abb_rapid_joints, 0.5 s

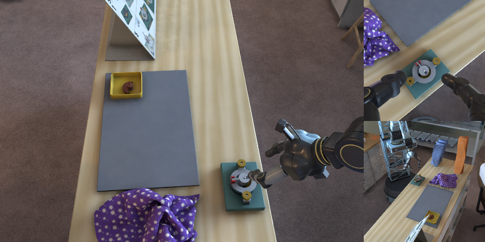R joints 2 14 2 134 8 -3 85, 658 -5 174, 57 0 -82, -5 -100 -3, 60, tips 0 -43 176, 30 125 157, 0 41 178, -30 125 157. Torso joints 481. Camera 583 498 952, 33 -51 -80, -83 -56 2
MoveAbsJ [2.4,14.3,2.1,134.4,8.3,-3.3,84.7], vmax, fine, tool0;
g_MoveTo 60.2;
Set_thumb [0.0,-42.8,175.8];
Set_index [30.3,124.7,157.0];
Set_middle [0.0,40.8,178.2];
Set_ring [-30.3,125.0,156.7];
Set_torso [480.8];

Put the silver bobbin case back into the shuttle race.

Stop;
